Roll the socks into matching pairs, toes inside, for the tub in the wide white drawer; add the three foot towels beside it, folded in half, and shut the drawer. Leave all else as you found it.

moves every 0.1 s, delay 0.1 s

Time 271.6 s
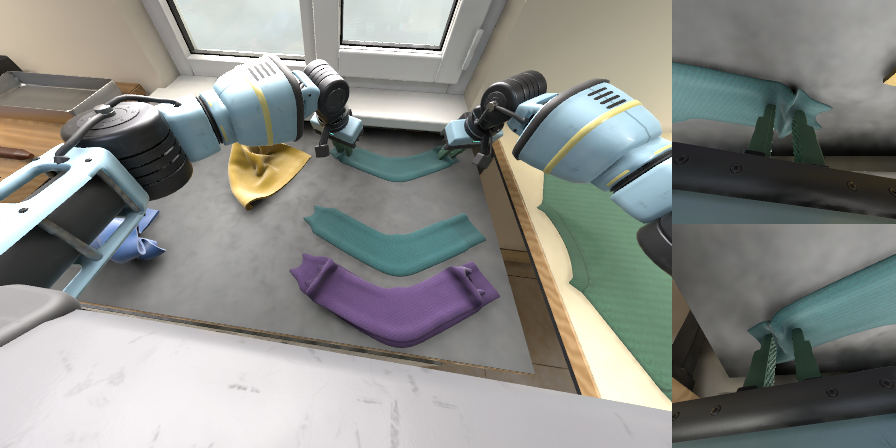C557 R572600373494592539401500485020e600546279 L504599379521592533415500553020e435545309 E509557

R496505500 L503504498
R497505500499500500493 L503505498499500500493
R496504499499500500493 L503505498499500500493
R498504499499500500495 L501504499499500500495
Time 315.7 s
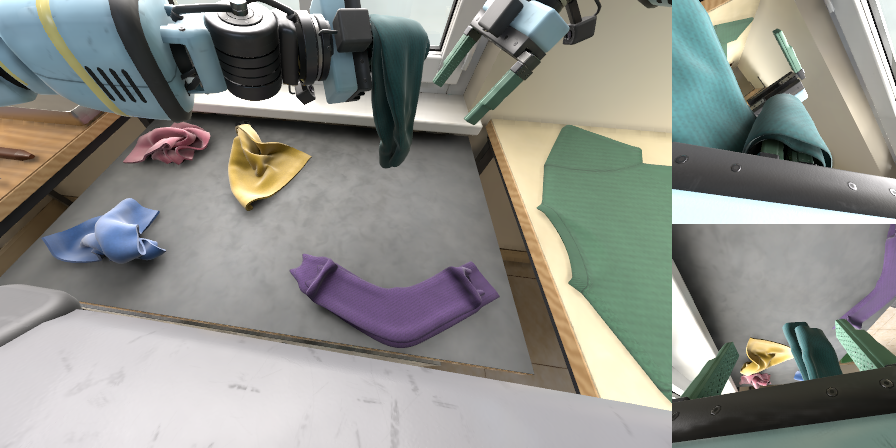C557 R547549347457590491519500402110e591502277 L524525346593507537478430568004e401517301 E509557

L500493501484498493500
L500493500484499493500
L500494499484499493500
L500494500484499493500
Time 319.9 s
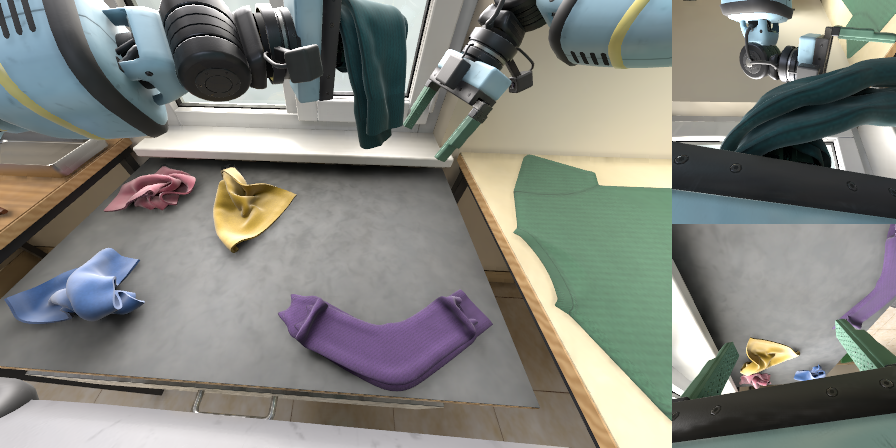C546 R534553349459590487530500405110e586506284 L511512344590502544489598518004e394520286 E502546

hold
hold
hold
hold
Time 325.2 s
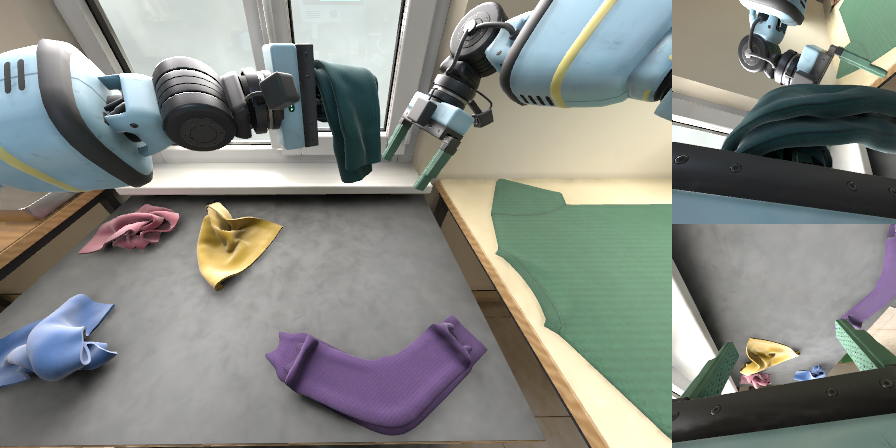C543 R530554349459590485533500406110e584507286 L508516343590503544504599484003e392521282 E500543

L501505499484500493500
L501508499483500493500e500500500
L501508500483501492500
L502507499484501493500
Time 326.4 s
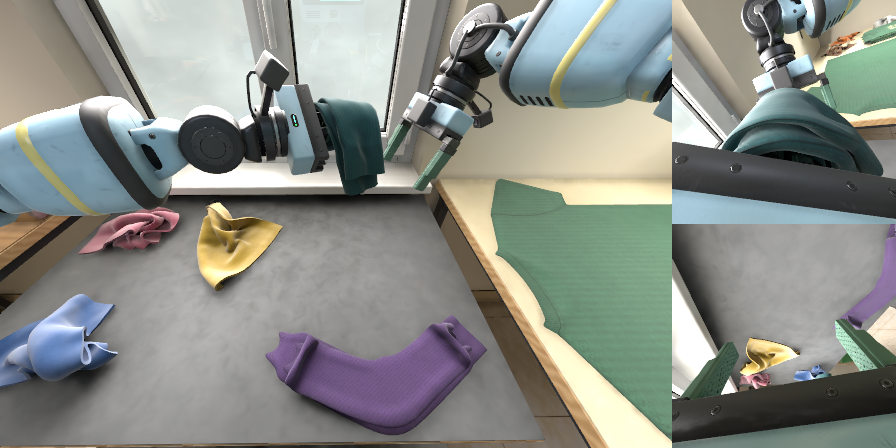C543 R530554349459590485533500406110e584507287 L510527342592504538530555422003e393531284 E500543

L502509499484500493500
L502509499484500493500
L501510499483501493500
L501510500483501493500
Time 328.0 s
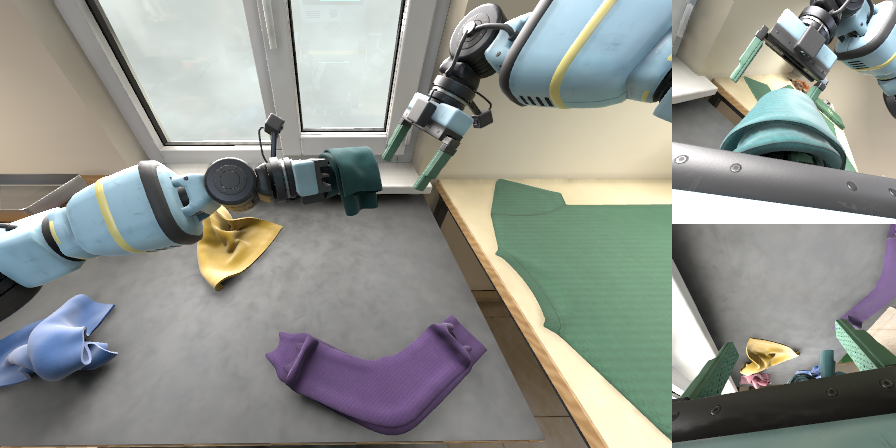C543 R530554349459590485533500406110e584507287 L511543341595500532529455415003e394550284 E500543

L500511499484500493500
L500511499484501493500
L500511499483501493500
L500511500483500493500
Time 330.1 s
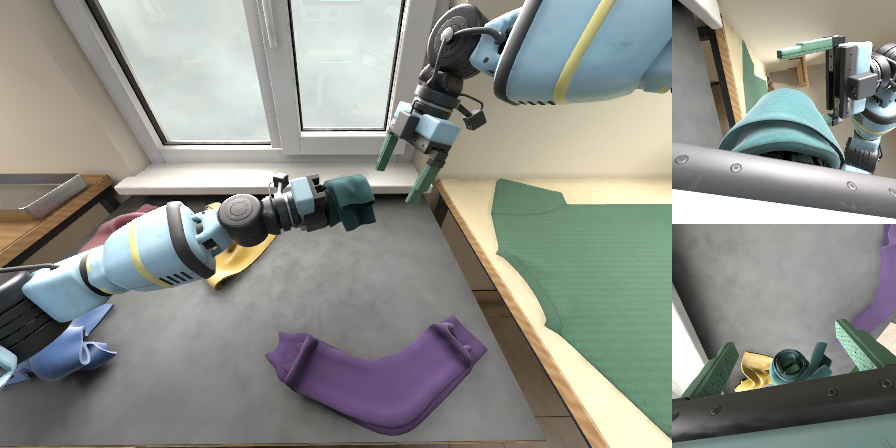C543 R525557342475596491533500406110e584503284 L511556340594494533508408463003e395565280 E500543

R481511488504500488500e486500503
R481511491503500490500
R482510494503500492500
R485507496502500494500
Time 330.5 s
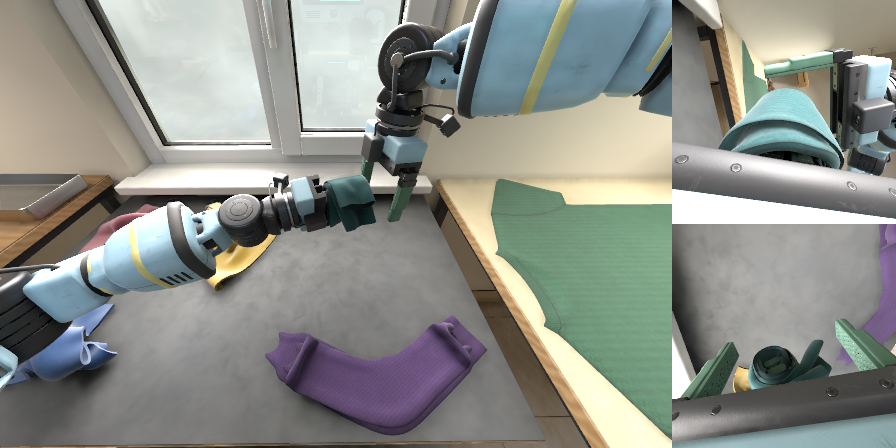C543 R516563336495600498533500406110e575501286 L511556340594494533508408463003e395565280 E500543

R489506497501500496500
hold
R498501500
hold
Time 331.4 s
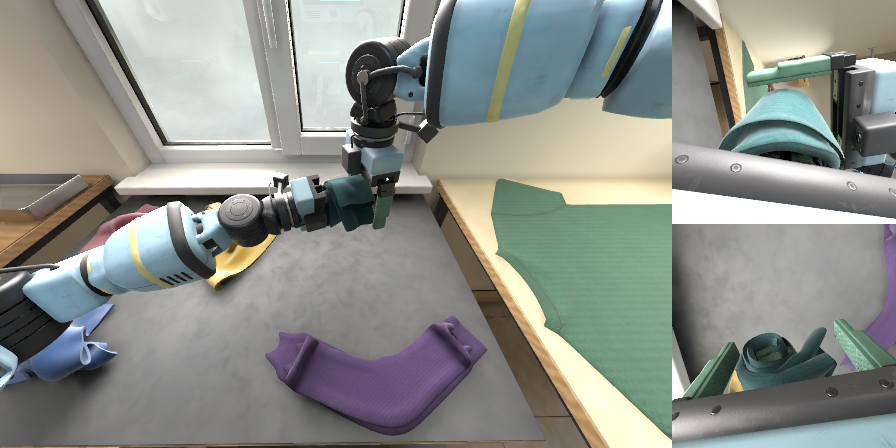C543 R512565336500600500533500406107e571501286 L511556340594494533508408463003e395565280 E500543

R500500501500500500497
R500500502
R499500502500499499497
R499500502
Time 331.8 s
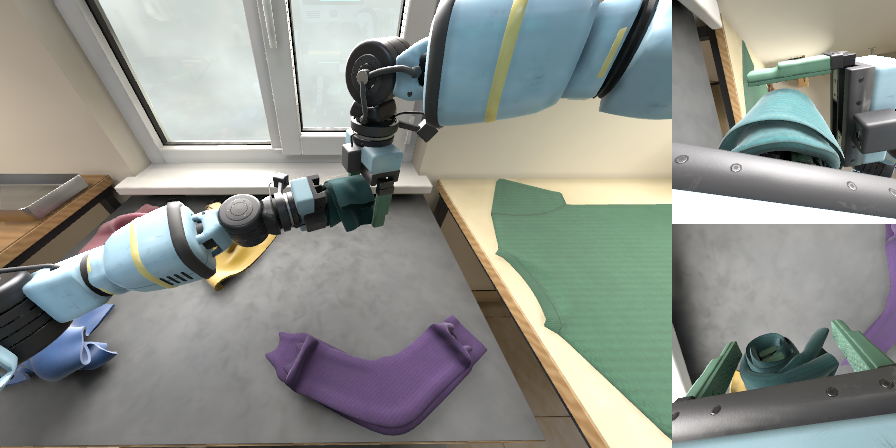C543 R512565337500600500533500406099e570501287 L511556340594494533508408463003e395565280 E500543

R500500501500500500497
R500500501
R500500502500500500497
R499500502
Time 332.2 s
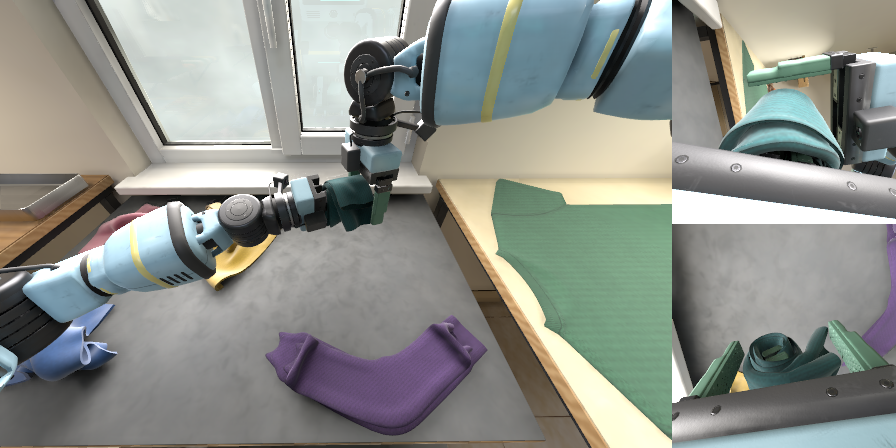C543 R512565337500600500533500406096e570502287 L511556340594494533508408463003e395565280 E500543

R499500501500500500497
hold
R500500500500500500497
hold
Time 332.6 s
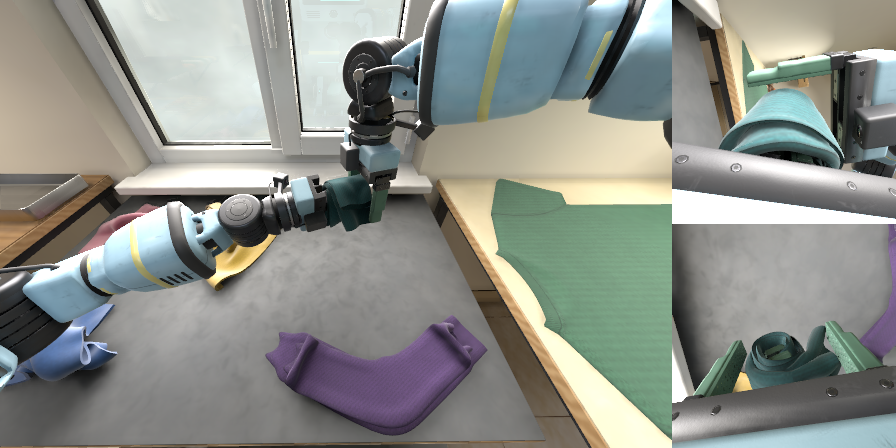C543 R512565338500600500533500406087e570502287 L511556340594494533508408463003e395565280 E500543

R500500501500500500497
hold
R500500500500500500497
hold
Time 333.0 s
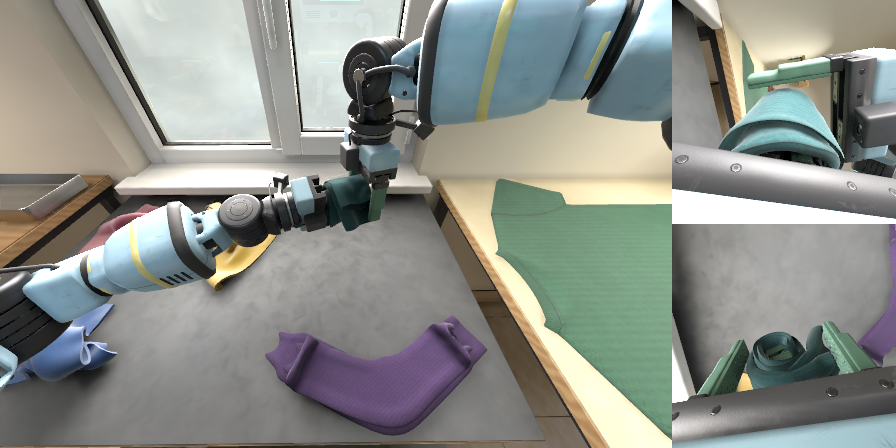C543 R512565338500600500534500406084e569502287 L511556340594494533508408463003e395565280 E500543

R500500500500500500497
hold
R500500500500500500497
hold
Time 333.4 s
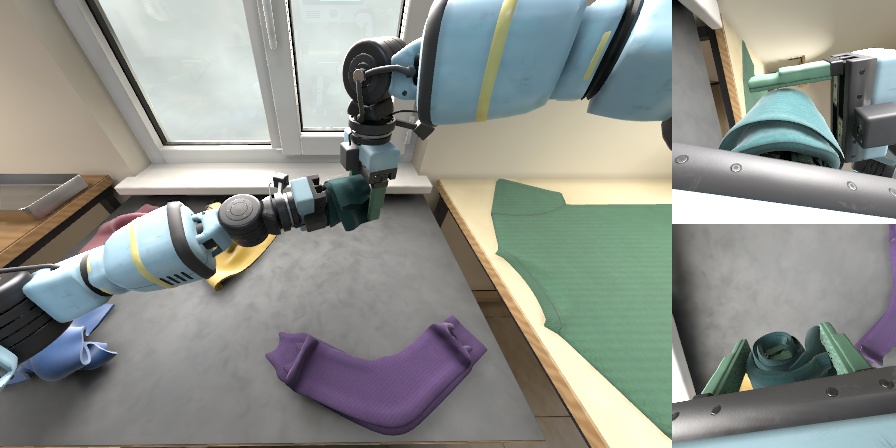C543 R512565338500600500534500406078e569502287 L511556340594494533508408463003e395565280 E500543

R500500500500500500497
hold
R499500500501500500497
R498501499
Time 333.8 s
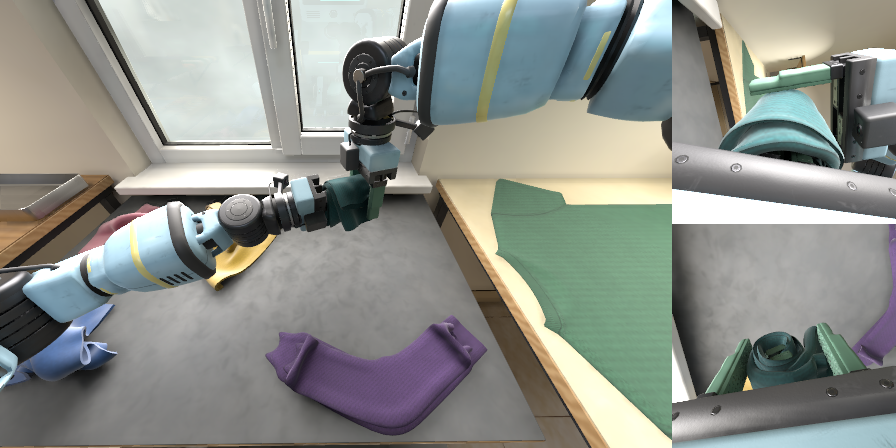C543 R512565338500600500534500406072e569502287 L511556340594494533508408463003e395565280 E500543

R497502499500500500497
R497502499
R498501499500500500497
hold
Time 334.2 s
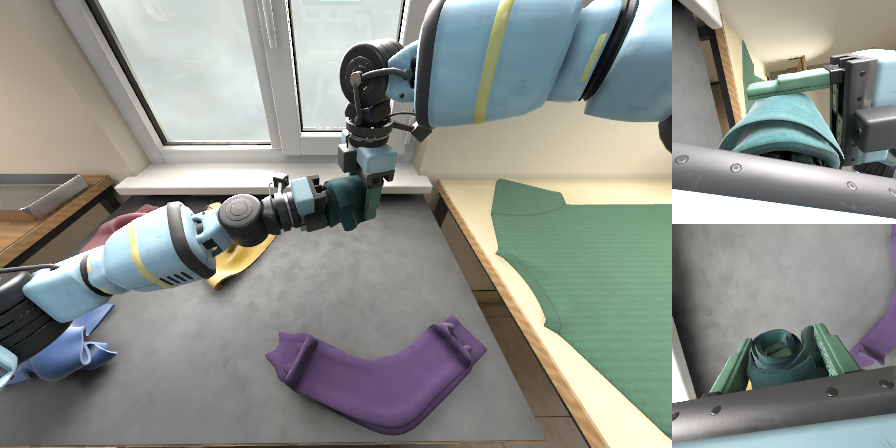C543 R510566337500600500533500406063e569502287 L511556340594494533508408463003e395565280 E500543

R500500500500500500497
hold
R500500500500500500497
hold
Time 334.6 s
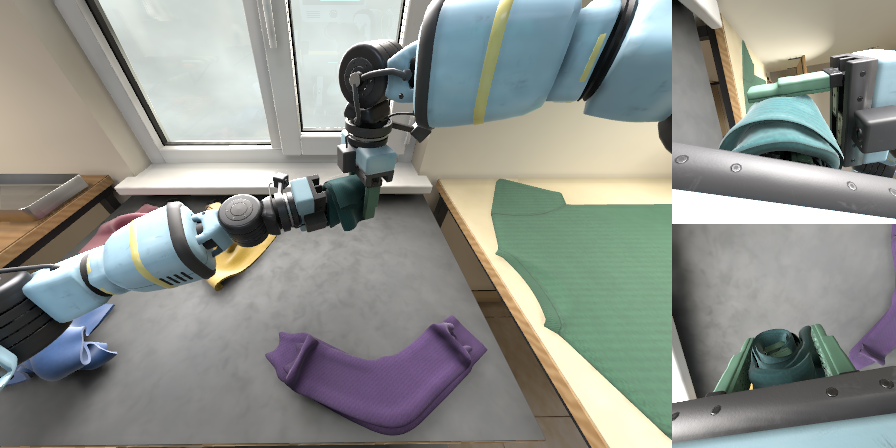C543 R510566337500600500533500406057e569502287 L511556340594494533508408463003e395565280 E500543

R500500499500500500497
hold
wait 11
R499500500
hold
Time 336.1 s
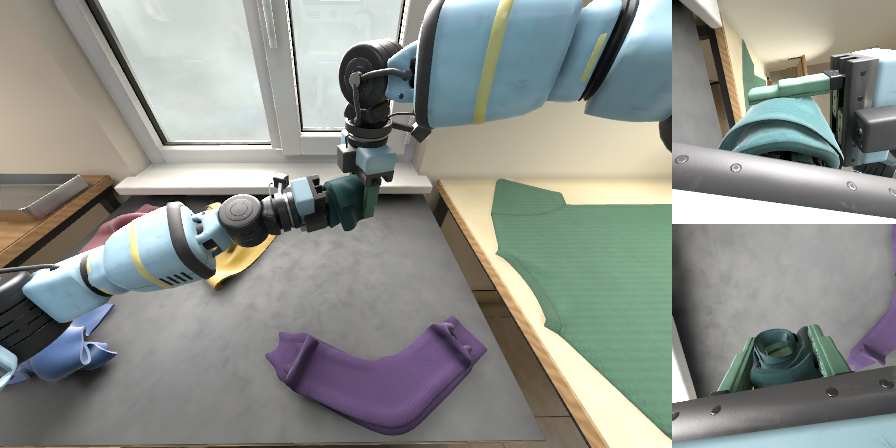C543 R510565337500600501533501406055e569502287 L511556340594494533507408463003e395565280 E500543

R499500500
hold
R499500500499500500497
R499500501499500500509
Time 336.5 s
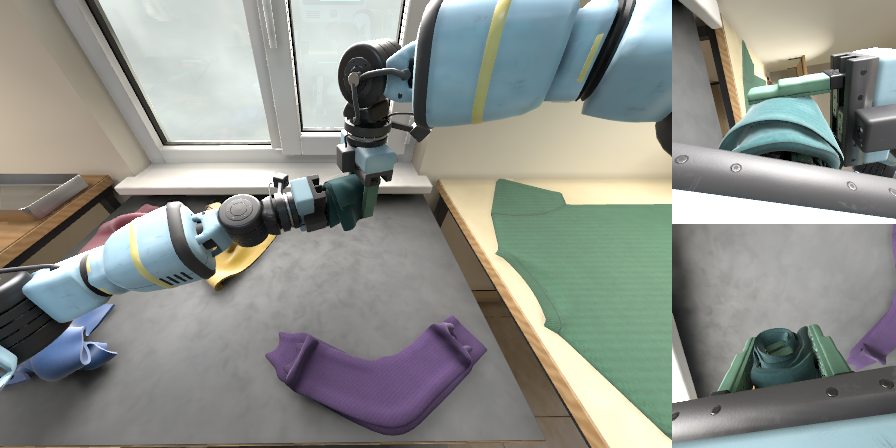C543 R510565338500600501533500406055e568502287 L511556340594494533508408463003e395565280 E500543

R499500500500499500497
R500500500
R500500499500500500500
hold
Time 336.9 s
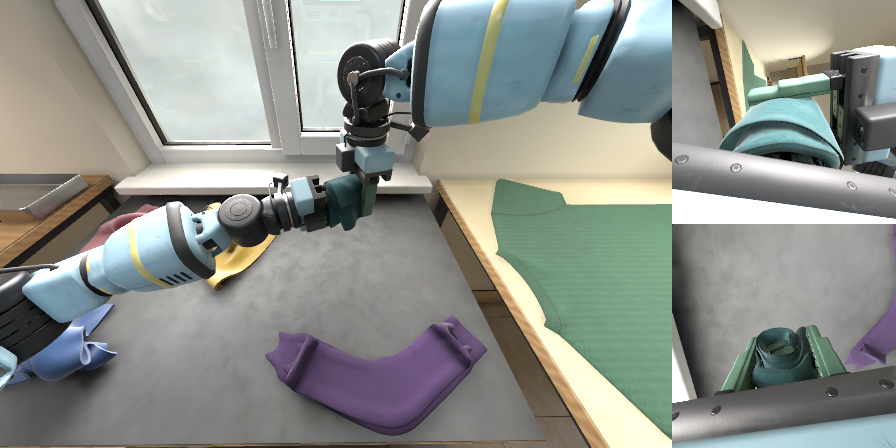C543 R510565338500600500533500406050e568502288 L511556340594494533508408463003e395565280 E500543

hold
hold
L500500501500500500510
L500500501500500500506
hold
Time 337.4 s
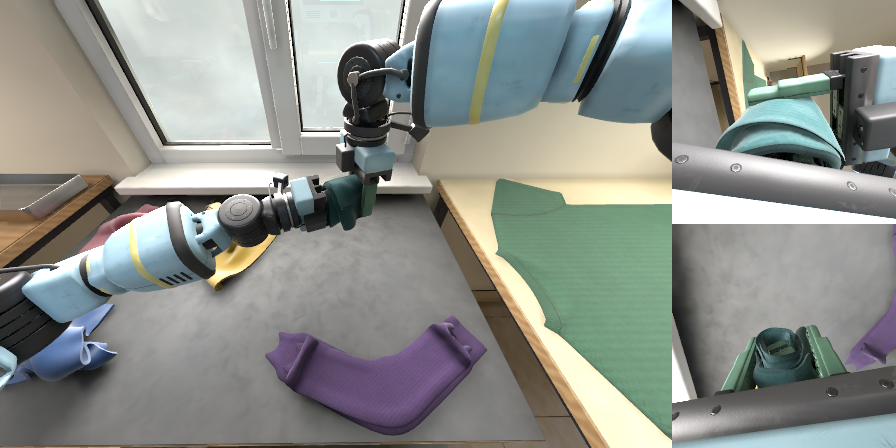C543 R510566338500600500533500406050e568502288 L511556340594494533507408463010e395565280 E500543

L500500501
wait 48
L499500501
L497500500
L496501499
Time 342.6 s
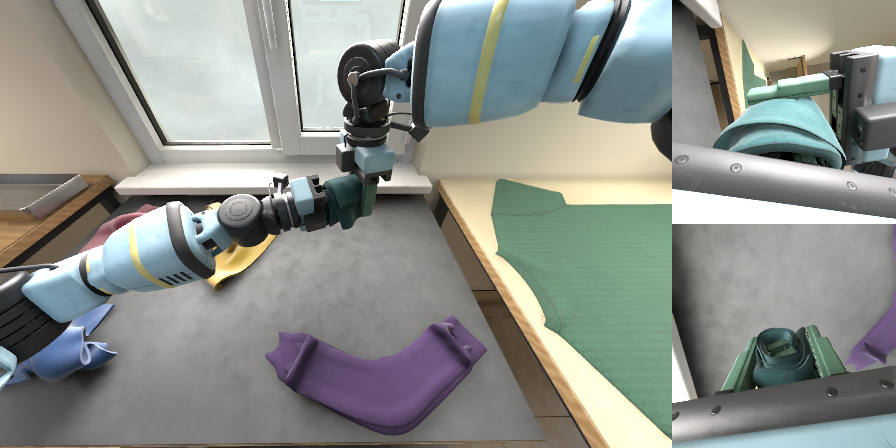C543 R510566338500600500533500406050e568502288 L511556340594494533507407463008e394565280 E500543

L495501499
R501500500 L495500499
L495500499
L495500499
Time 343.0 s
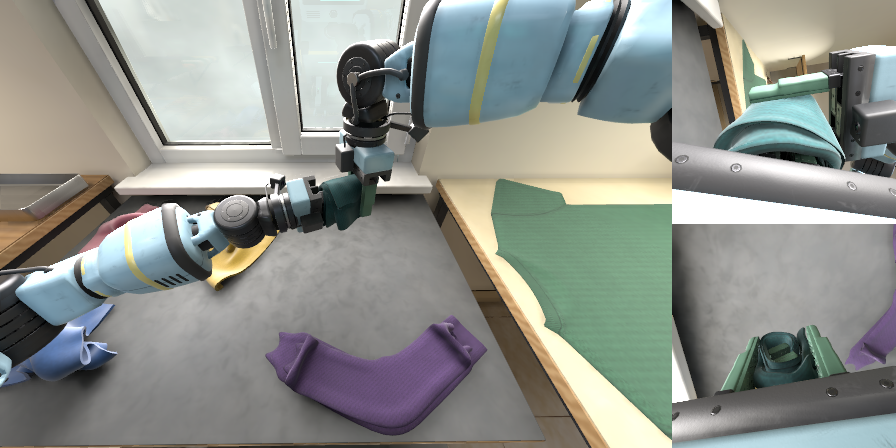C543 R510565338500600500533500406049e568502288 L509556339594494533507408463008e393565279 E500543

R501500500500500500497 L495500499
R501500500500500500496 L495500499
L495501499
R500500500
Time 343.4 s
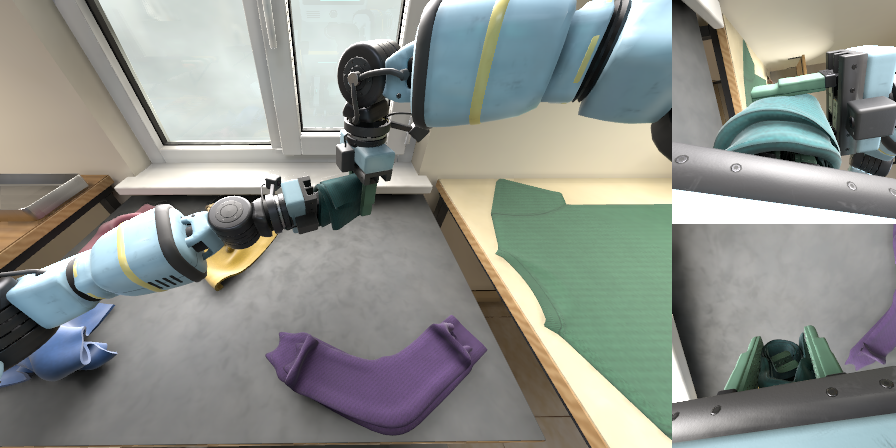C543 R510566338500600500533500406045e568502288 L507556339594494533507408463008e392565278 E500543

L498500500
hold
L500500500
hold
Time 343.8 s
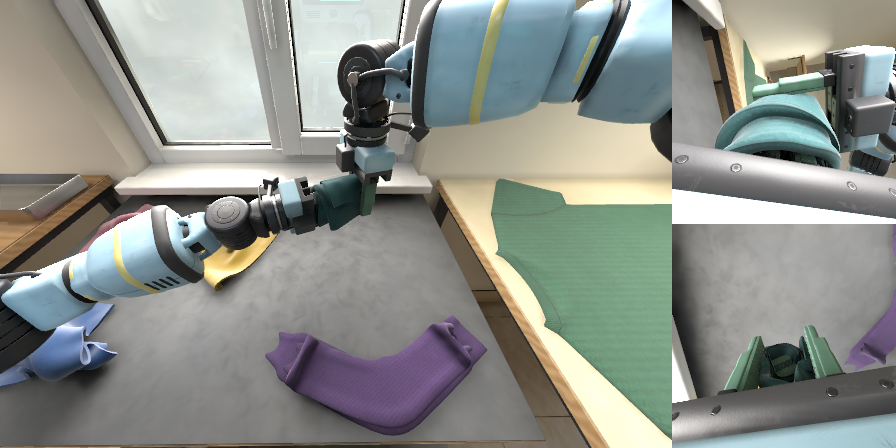C543 R510566338500600500533500406045e568503288 L506557339594494533508408463008e391566278 E500543

R500500500500500500534
hold
hold
hold
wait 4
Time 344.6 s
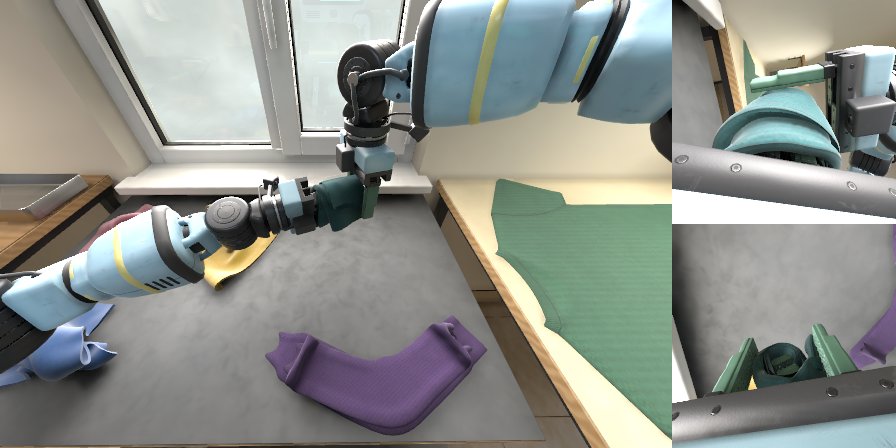C543 R510566338500600500533500406069e568503288 L506557339594494533508408463008e391566278 E500543

hold
hold
L500500500500500500504
hold
L500500500500500500505
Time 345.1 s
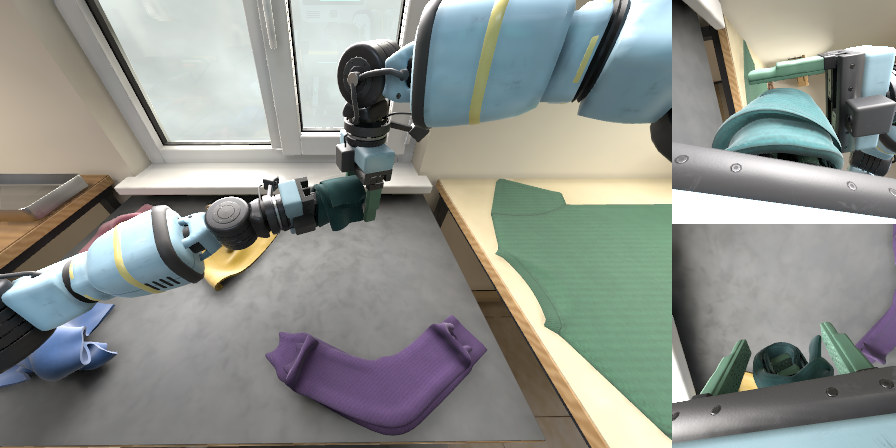C543 R510566338500600500533500406079e568503288 L506557339594494533508408463011e391566278 E500543

hold
L500500500500500500506
hold
hold
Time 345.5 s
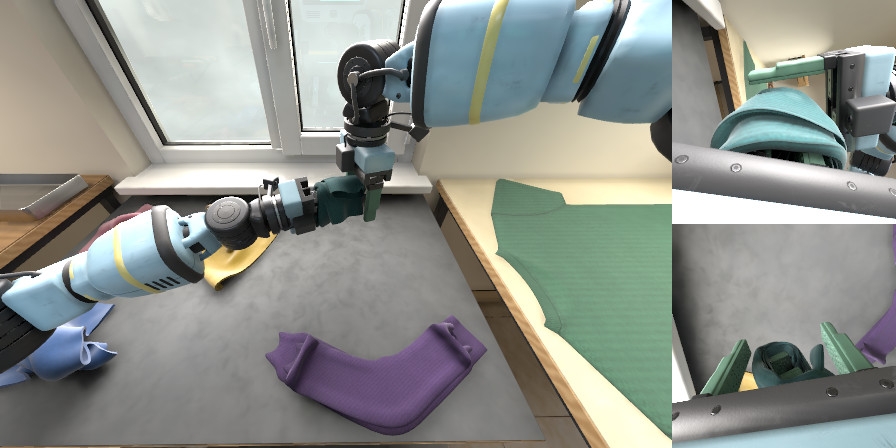C543 R510566338500600500533500406079e568503288 L506557339594494533508408463019e391566278 E500543

hold
L500500500500500500496
hold
hold
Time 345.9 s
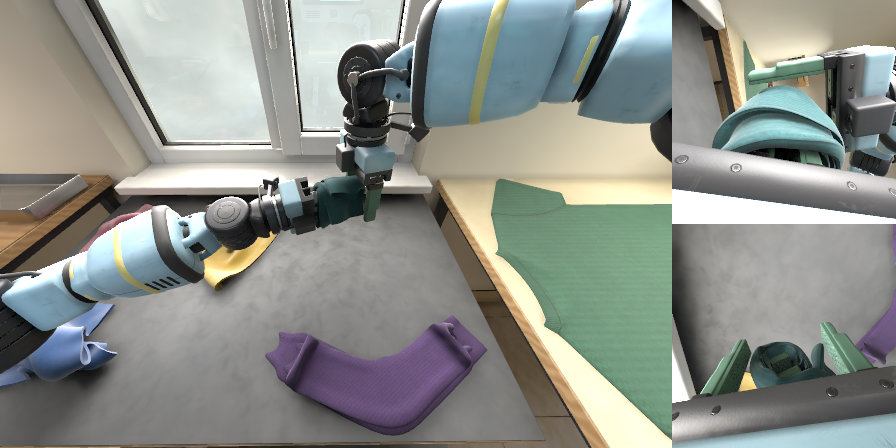C543 R510566338500600500533500406079e568503288 L506557339594494533508408463015e391566278 E500543

hold
L500500500500500500495
hold
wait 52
R507498503 L500500500500500500495
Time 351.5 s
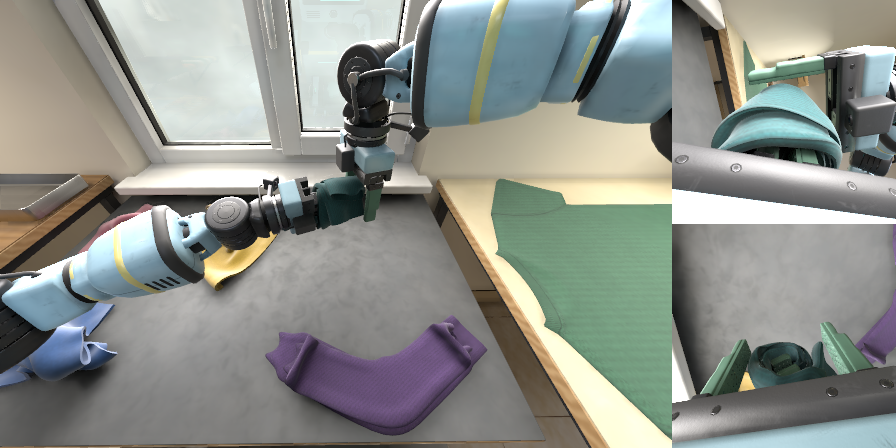C543 R510566338500600500533500406079e568503288 L506557339594494533508408463010e391566278 E500543

R515495507 L500500500500500500495
R523494508500499500500
R528495506500498500496
R530497500500492500500
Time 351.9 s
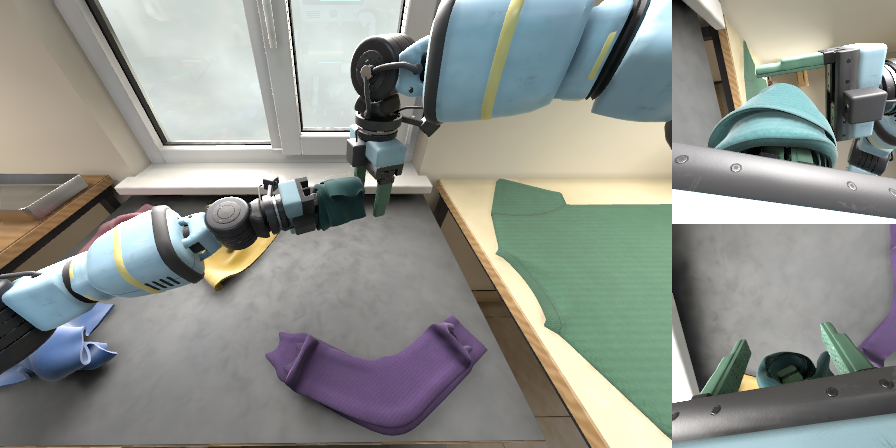C543 R517564341500600500534500406079e574502287 L506557339594494533508408463003e391566278 E500543

R530499495500487500494 L501500499
R528500492500484500500e531505494 L501500495502502501500
R528501490500484500496e532508494 L501501491504504503500
R527502487500484500500e531505491 L502503484507507506500
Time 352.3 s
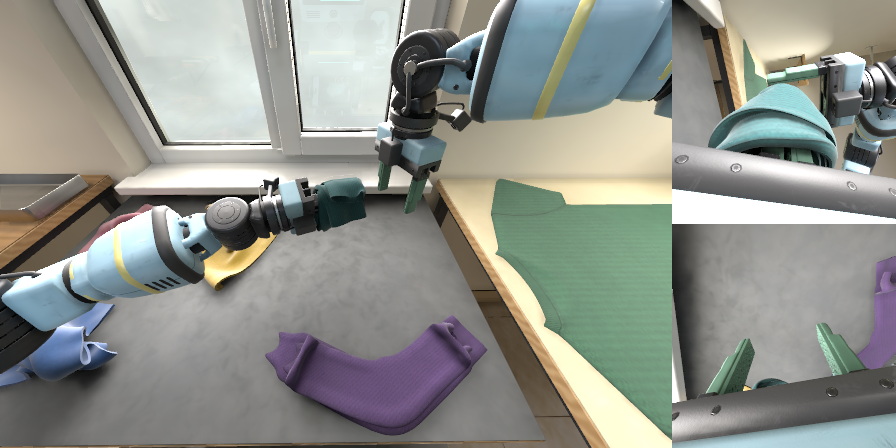C543 R529563339500600500550500413071e584503285 L506557338595494532508408461003e391566278 E500543

R525502483500484500496e529504490 L502505478510510508500
R523503479500484499500e529502487 L501507476511511509500
R522505476499484499496e530507487 L500508476512510509500
R520506471499485500500e531510486 L499509477511510510500
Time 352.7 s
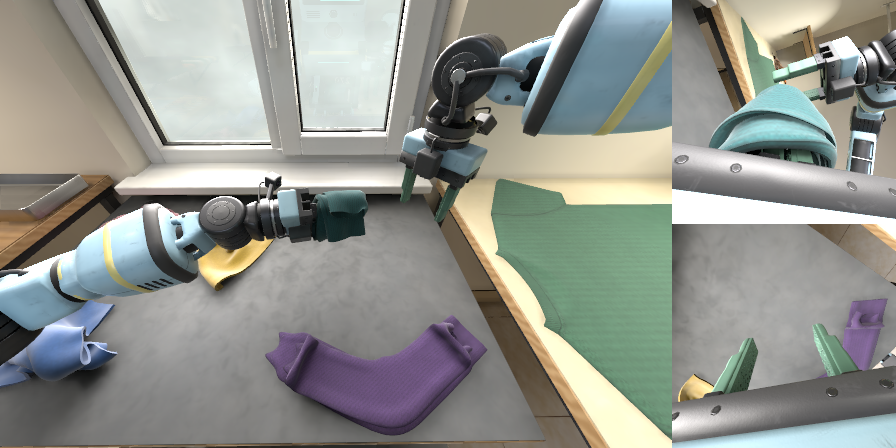C543 R541564330500600501572500430059e601506279 L507559328598503518512417446003e388562277 E500543

R517507467499485500497e532516486 L498511478511511510500
R514507465500485500500 L496511478511511510500
R511508465500487500500 L494513478510511510500
R507507470500490500500 L493513479510510510500
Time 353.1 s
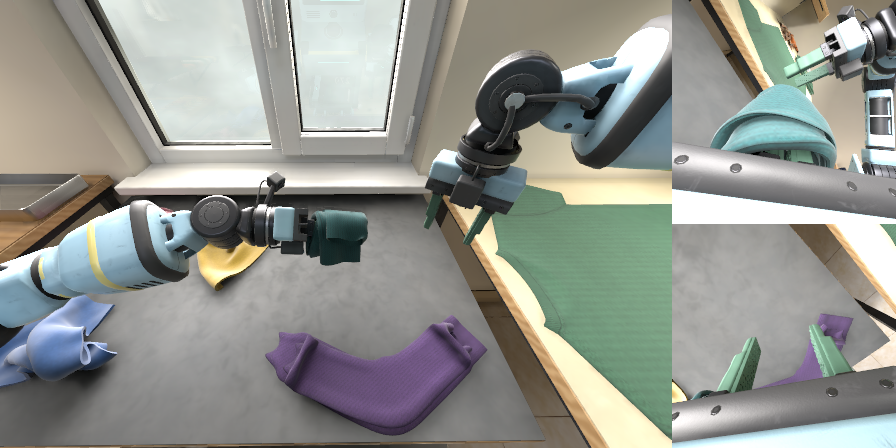C543 R548567318500600500584500446056e611511273 L506564319599515505514428433003e386559277 E500543

R504505477499493500500 L492514480510510510500
R501503487e506506497 L490515482510510511500
R500501496 L489516483510510511500
R500500500500500500500 L488517484510511511500
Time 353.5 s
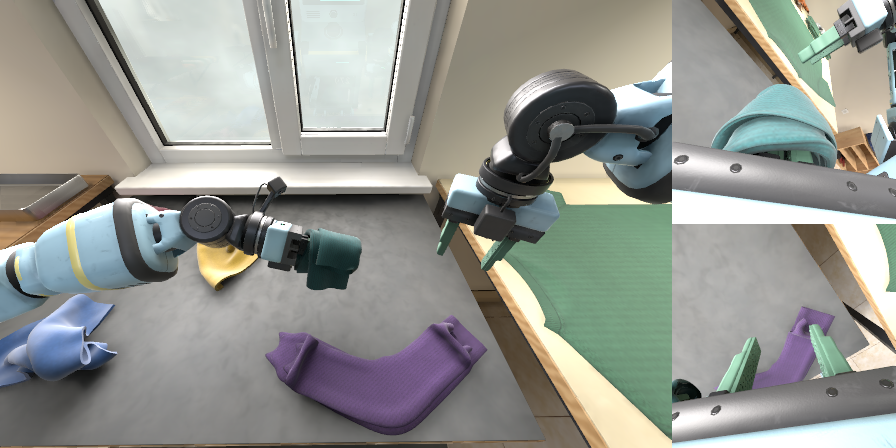C543 R550569308500600500590500456056e617513269 L503570311595530494514441420003e384555276 E500543

L486517485510510512500
L484517486510510512500
L483517487509510512500
L482517488509510512500
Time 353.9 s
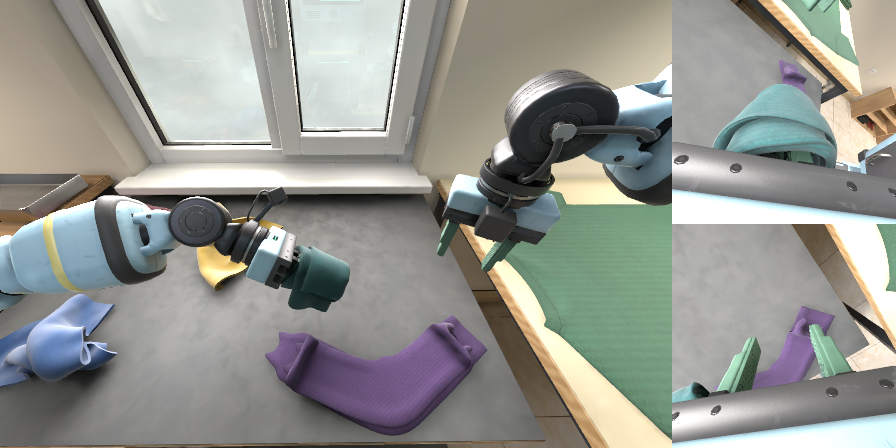C543 R550569308500600500590500456056e617513269 L497577304587548486510456411003e382551275 E500543

L481517489509509512500
L479516491509509512500e496486498
L478516492508509513500
L476515494508509513500
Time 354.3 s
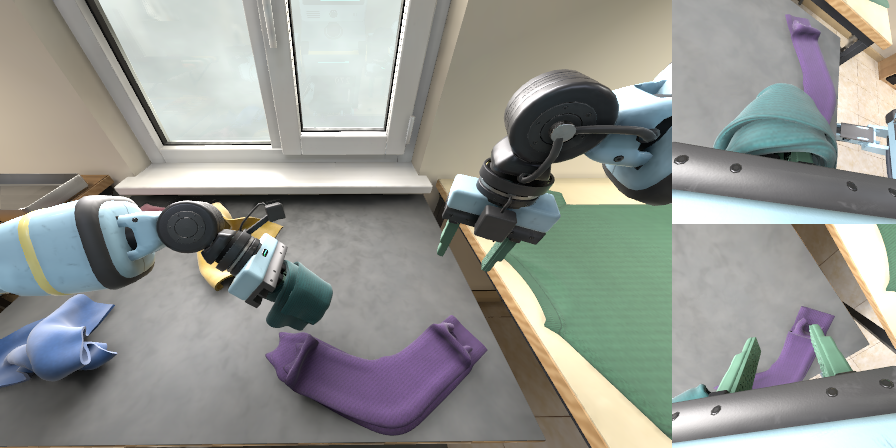C543 R550569308500600500590500456056e617513269 L487586298572567482502472404003e379544274 E500543

L475514495508509513500
L474513496508509514500
L473513497508509514500
L472512498508508514500
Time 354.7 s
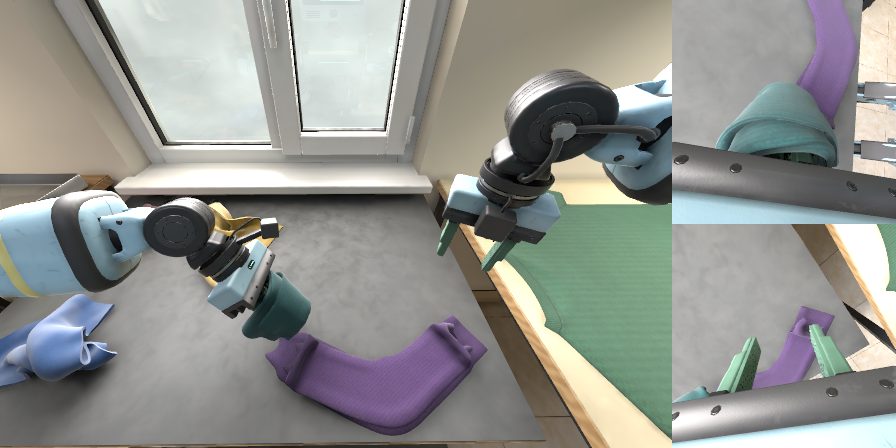C543 R550569308500600500590500456056e617513269 L477591296557580482495482402003e378542272 E500543

L471510498508507514500
L470508500508507515500
L469507501507508515500e499488498
L469506502507507515500
